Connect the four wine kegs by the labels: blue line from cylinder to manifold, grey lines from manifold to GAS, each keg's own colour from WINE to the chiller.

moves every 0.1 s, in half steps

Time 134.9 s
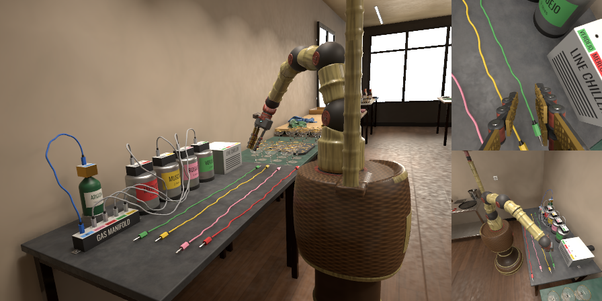C512 R534590672461592491437480575028e583476585

R529568599520466445500
R522576581519468449500
R517578562518472455500
R512566537514480468500
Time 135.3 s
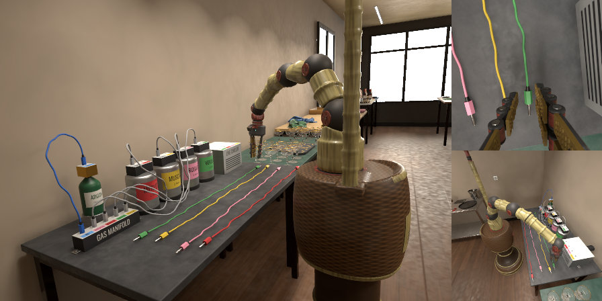C512 R539606689495600497418498558028e573491598

R505550519509490483500
R503536509
R502526500
R502512498502500498500
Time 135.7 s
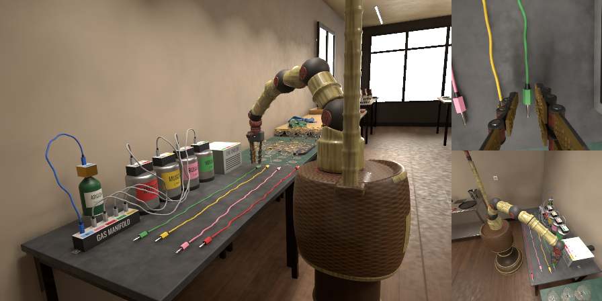C512 R539614690500600499417500556028e570498600

R500500498
hold
hold
R498518498500502500500
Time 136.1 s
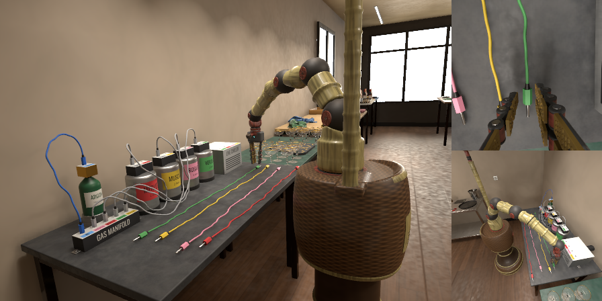C512 R539614691500600500417500556028e570498600

R496538497
R498542498500502500500
R498526498
R501512496
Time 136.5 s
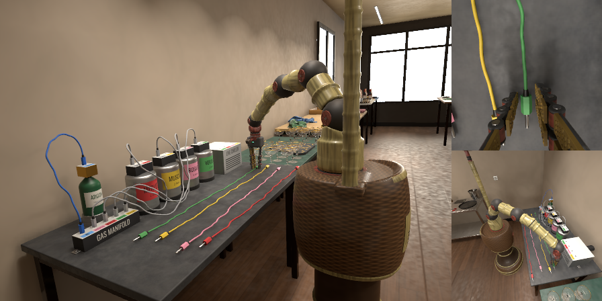C512 R539623691500600500418500557028e569503602

hold
R502498498
R500498498500500500472
hold
